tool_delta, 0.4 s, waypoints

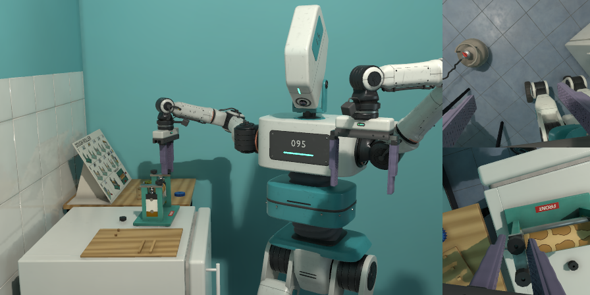R -219 438 1874, 1 100 0, -41 1 -91, 34. L 341 309 1144, 0 100 0, -83 0 55, 128. Base. Camera 607, 0 18 98, 100 1 0

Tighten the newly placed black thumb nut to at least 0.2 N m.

R500500500500500442466 L500500500 B500500499
